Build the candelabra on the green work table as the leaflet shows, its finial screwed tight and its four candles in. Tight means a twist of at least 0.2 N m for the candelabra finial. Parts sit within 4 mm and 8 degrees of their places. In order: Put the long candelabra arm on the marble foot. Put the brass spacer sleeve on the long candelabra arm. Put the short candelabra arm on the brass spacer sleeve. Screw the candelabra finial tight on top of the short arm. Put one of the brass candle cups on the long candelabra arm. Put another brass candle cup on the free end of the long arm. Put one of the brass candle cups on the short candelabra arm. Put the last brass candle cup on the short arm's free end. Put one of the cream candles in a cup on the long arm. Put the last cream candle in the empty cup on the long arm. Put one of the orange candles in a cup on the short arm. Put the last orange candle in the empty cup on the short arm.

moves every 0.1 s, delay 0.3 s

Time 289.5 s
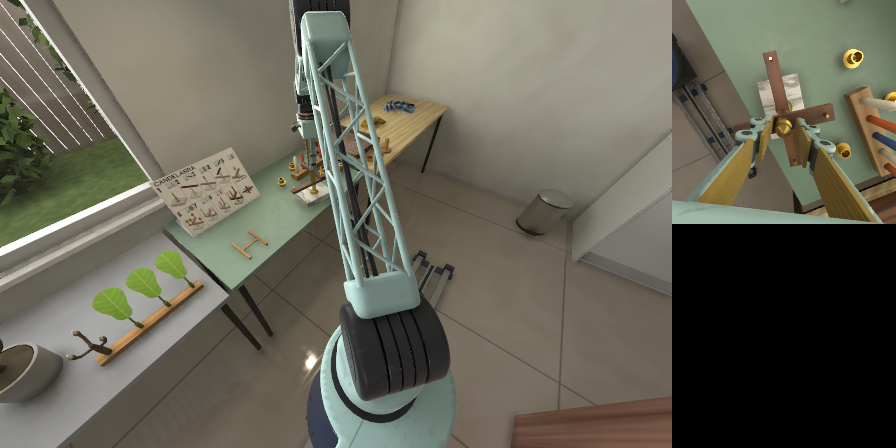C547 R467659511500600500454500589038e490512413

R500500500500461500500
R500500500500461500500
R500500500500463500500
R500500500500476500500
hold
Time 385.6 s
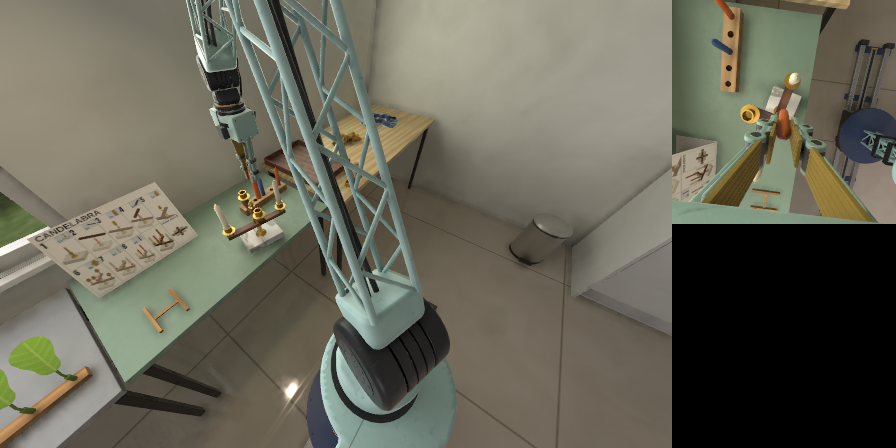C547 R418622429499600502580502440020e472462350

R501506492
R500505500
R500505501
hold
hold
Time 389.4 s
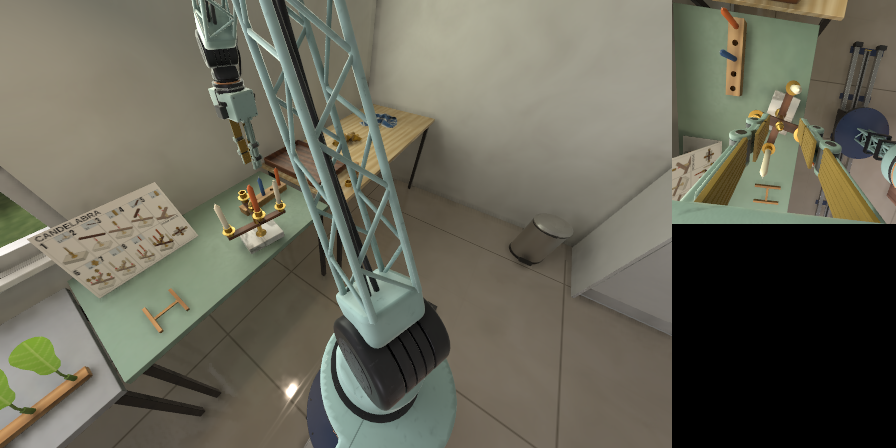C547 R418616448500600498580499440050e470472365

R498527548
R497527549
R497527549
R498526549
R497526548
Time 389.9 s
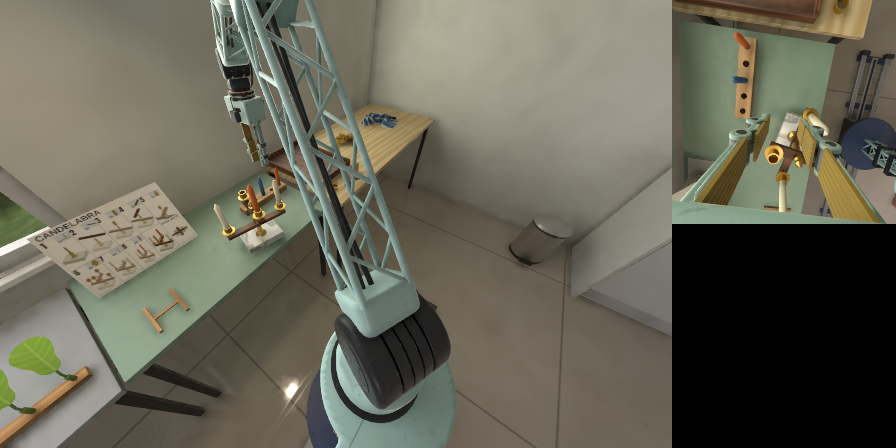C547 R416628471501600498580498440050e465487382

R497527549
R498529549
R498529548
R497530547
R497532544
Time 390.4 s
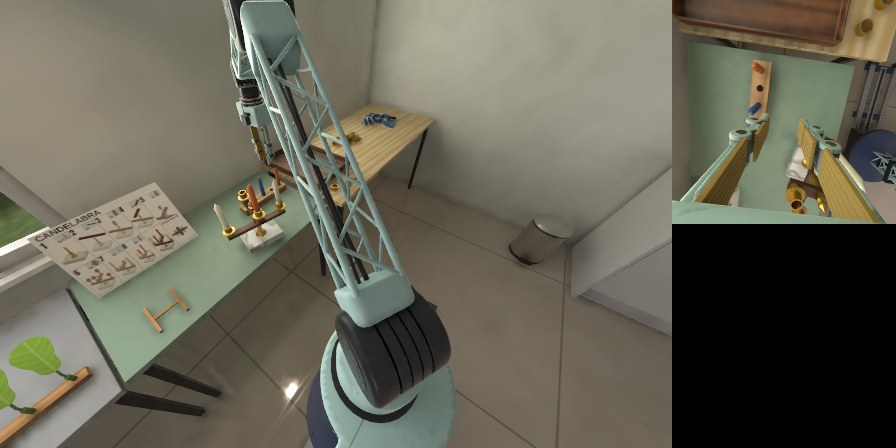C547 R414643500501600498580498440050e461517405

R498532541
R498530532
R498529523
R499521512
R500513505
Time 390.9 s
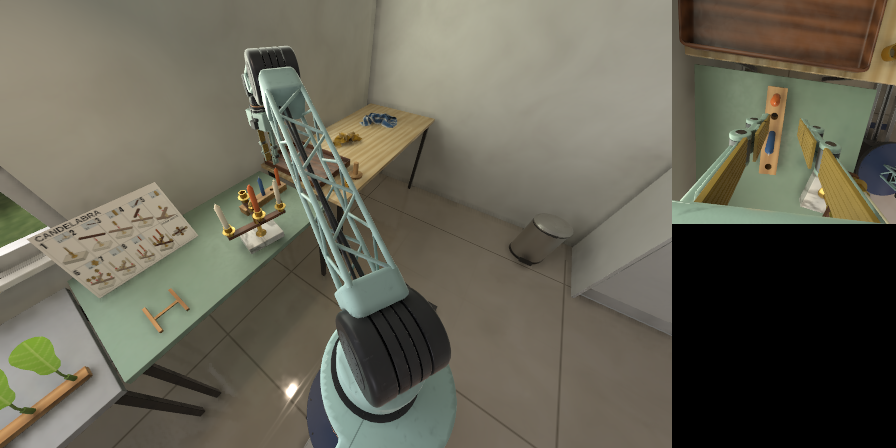C547 R413658523501600498580498440050e459548421

R500505501
hold
hold
R500514500
R500528500
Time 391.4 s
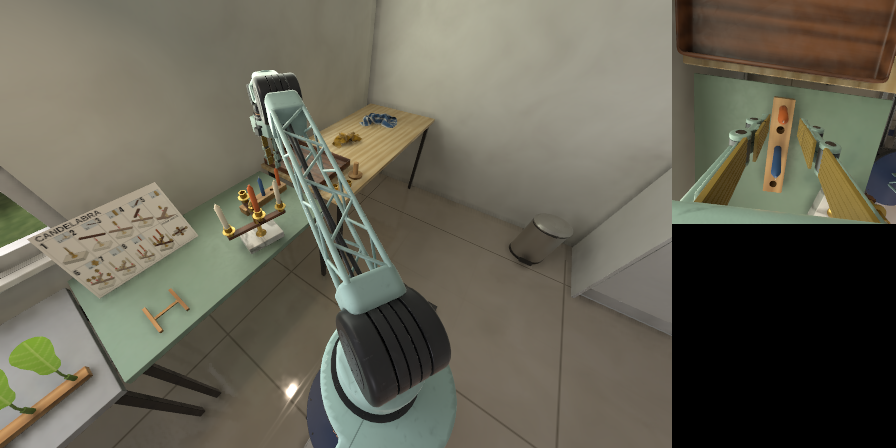C547 R412666527500600500580500440050e459554422

R500535500
R500531501
R500525501
R500520500
R500508500
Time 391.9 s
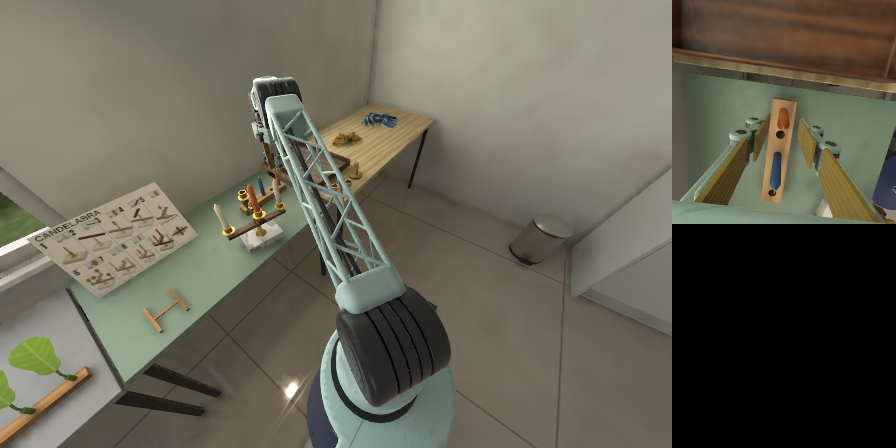C547 R412677527500600500580500440050e458560424

hold
hold
hold
R500500500500500500460
R500500500500500500460
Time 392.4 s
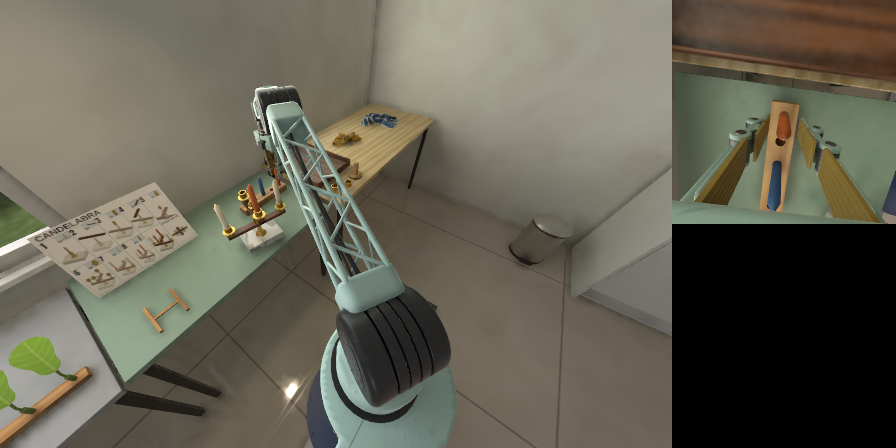C547 R412684527500600500580500440050e458563425

R500500500500500500460
hold
R500500500500500500460
hold
hold
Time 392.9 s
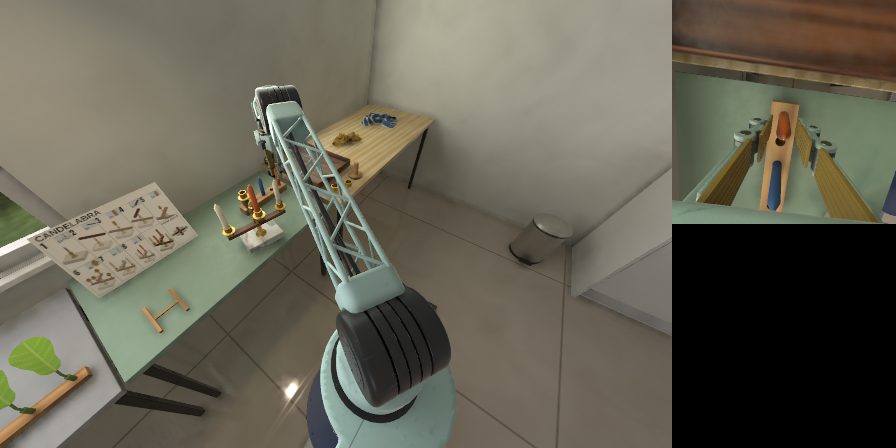C547 R412684528500600500580500440027e458562425

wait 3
R500483500
R500464499
R499448496
R498449491
R496452480
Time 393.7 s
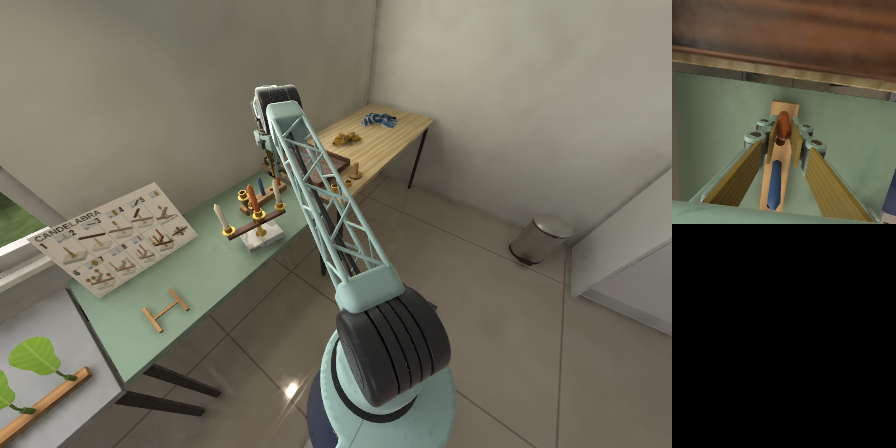C547 R412679527500600501580501440020e458557423

R494456468
R491462460
R491466455
R491470453
R490472452
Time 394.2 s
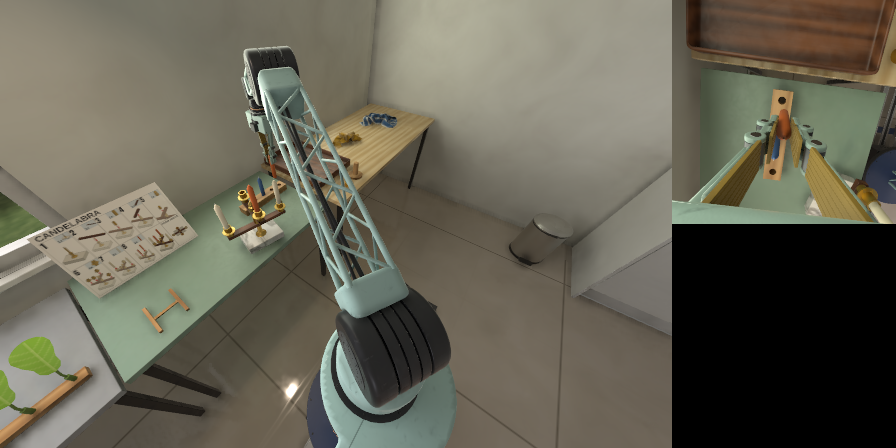C547 R411656519499600502580502440020e459536415

R490473452
R490474452
R490474451
R490475451
R490475451
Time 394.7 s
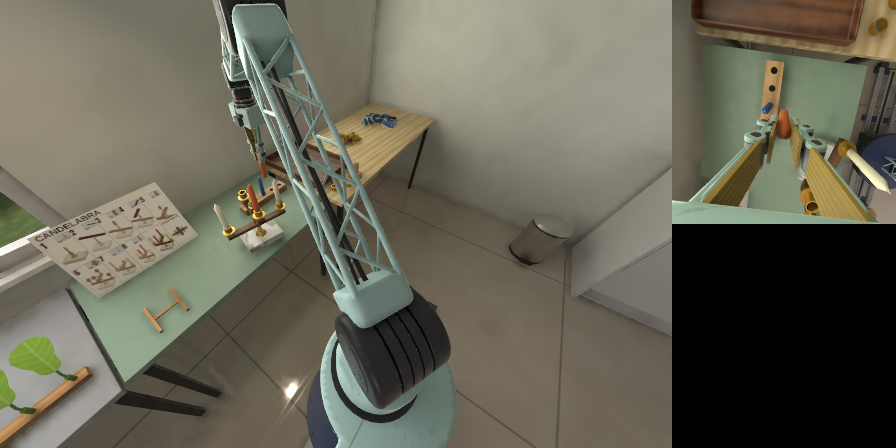C547 R406639494499600503580502440020e458507396

R490476451
R489478450
R489481450
R491488455
R492497462
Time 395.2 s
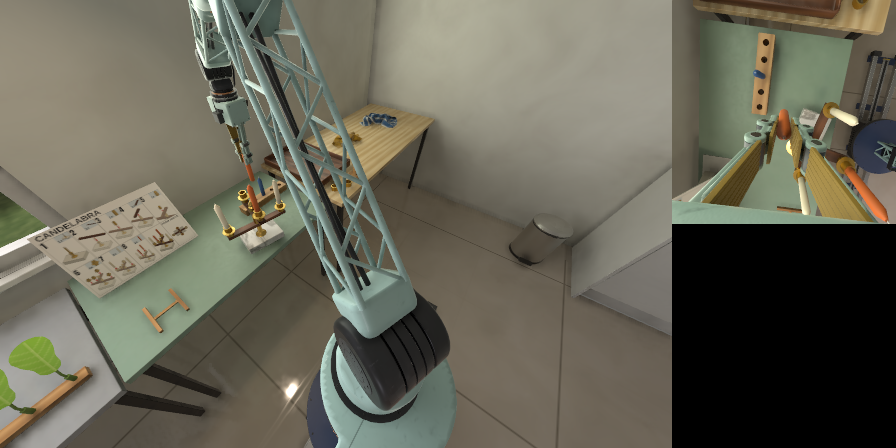C547 R400625467499600503580502440020e458486377

R495504478
R498506492
R500506500
R500505501
hold
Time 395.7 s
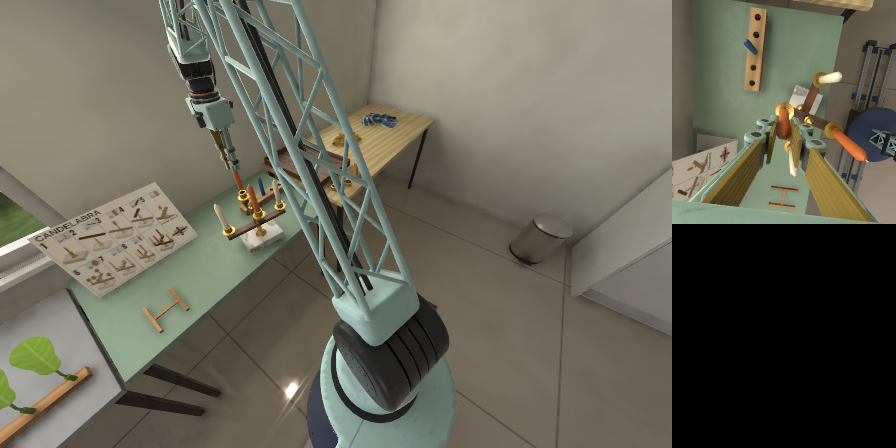C547 R396621445500600502580501440020e457476363

hold
hold
R500505500
R500511500
R500515500
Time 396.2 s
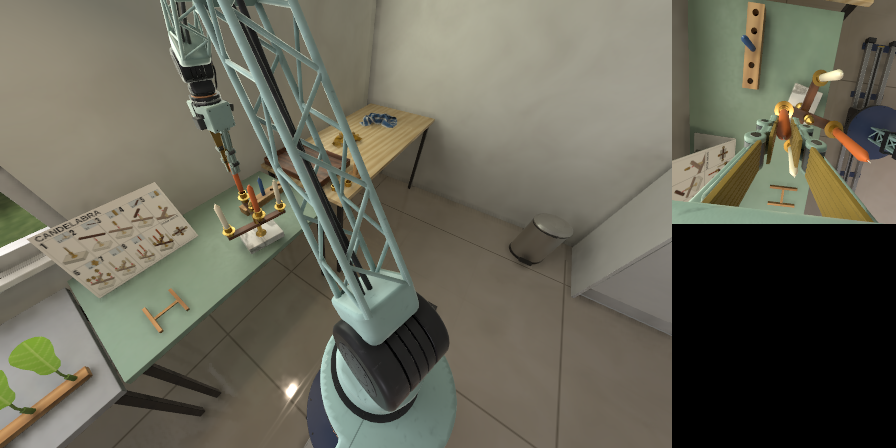C547 R396622445500600500580500440020e457477364

R500516500
R500514500
R500511500
R500506500
hold
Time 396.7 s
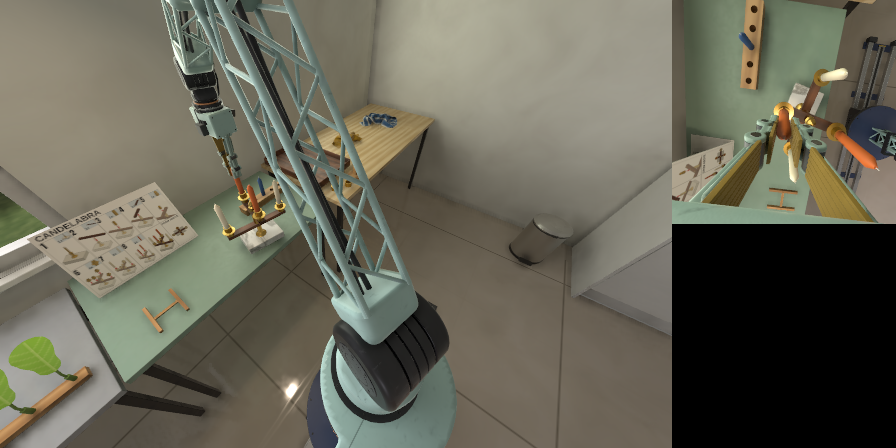C547 R396629445500600500580500440020e455480367

hold
R500502500500500500529
hold
hold
hold
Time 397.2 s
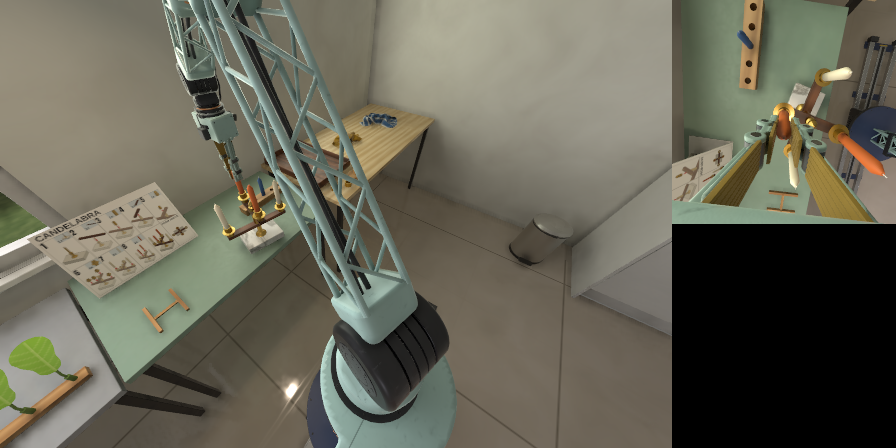C547 R396631445500600500580500440021e455480367

hold
hold
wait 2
R499483500
R500466500
R501452500
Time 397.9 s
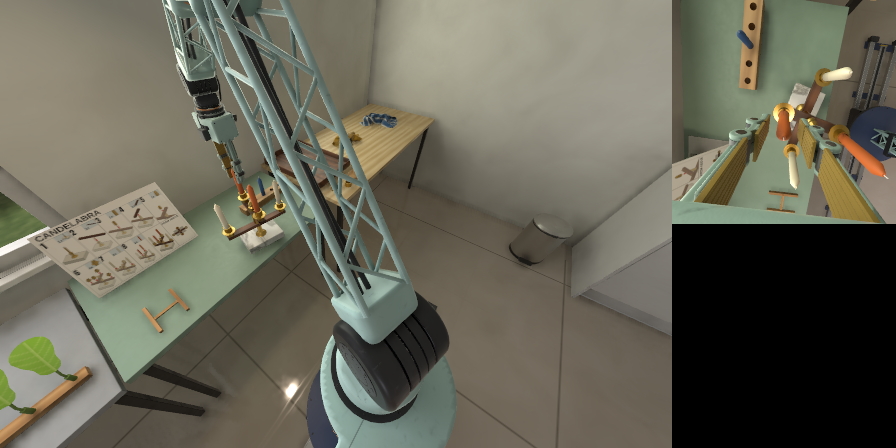C547 R396632445500600500580500440050e455480367

R503451504
R510455514
R519460524
R524469533
R527477537
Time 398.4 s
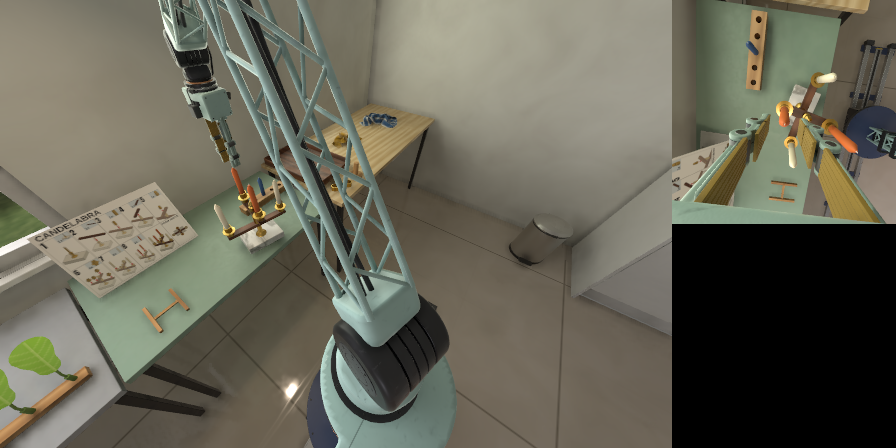C547 R397611446500600501580501440050e460474361

R524489533
R518499524
R510504513
R503506505
hold
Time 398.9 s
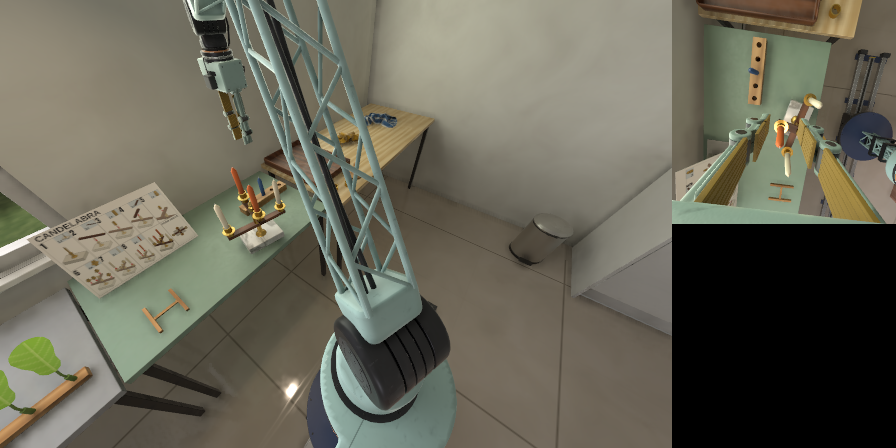C547 R410598464499600499580500440050e468475368

R500501500
hold
hold
hold
hold
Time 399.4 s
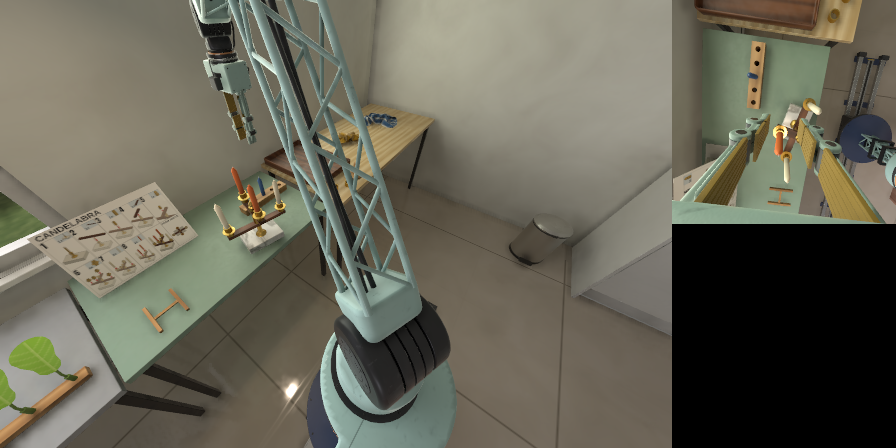C547 R411599465500600500580500440050e468476369

hold
hold
hold
hold
hold
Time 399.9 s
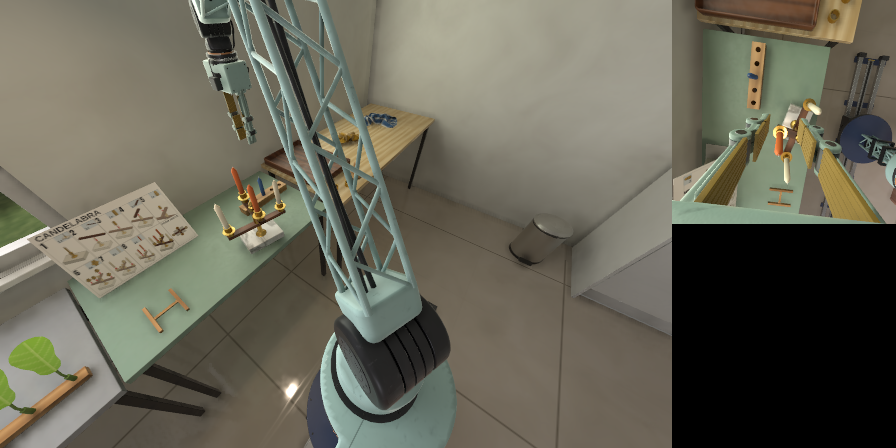C547 R411599465500600500580500440050e468475369

hold
hold
hold
hold
hold
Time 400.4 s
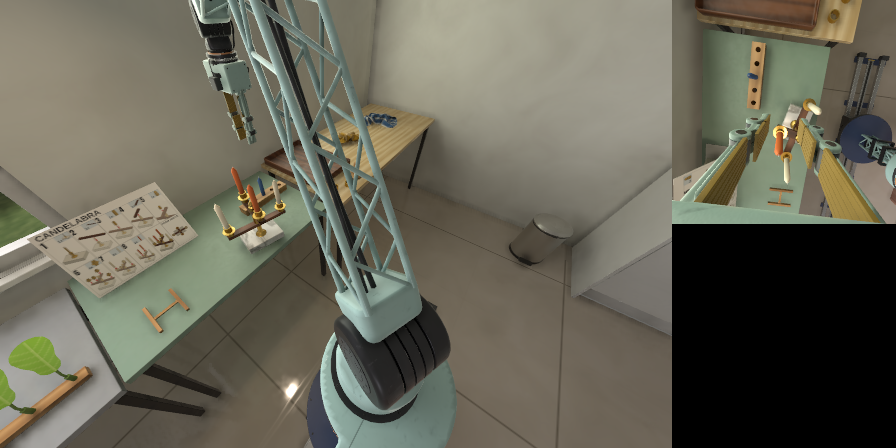C547 R411599465500600500580500440050e468475369

done
